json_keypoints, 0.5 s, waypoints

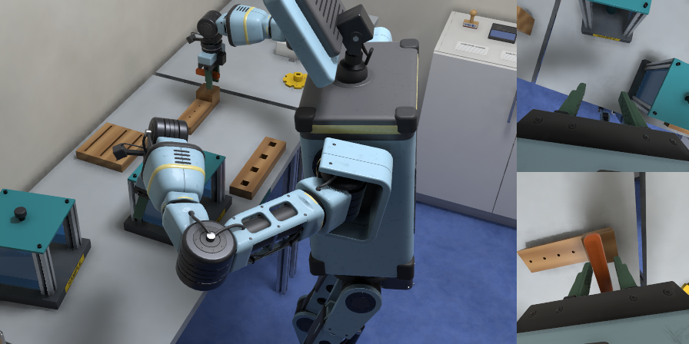R 481 -605 93, -2 0 -100, -20 -98 0, 39. L 429 240 282, 31 -1 -95, -5 -100 0, 60. Base. Camera -10 1374 1325, 13 -77 -62, -98 -19 3
{"right": {"points": [483.1, -605.3, 212.6, 487.0, -576.1, 92.6, 475.0, -634.2, 92.7]}, "left": {"points": [392.7, 241.1, 396.3, 427.4, 199.4, 282.0, 431.4, 279.6, 282.2]}, "base": [0.0, 0.0, 0.000]}

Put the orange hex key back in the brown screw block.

{"right": {"points": [477.0, -603.5, 297.3, 484.0, -575.7, 177.1, 472.0, -633.7, 177.5]}, "left": {"points": [392.5, 241.1, 396.3, 427.2, 199.4, 282.0, 431.1, 279.7, 282.2]}, "base": [0.0, -0.2, 0.000]}
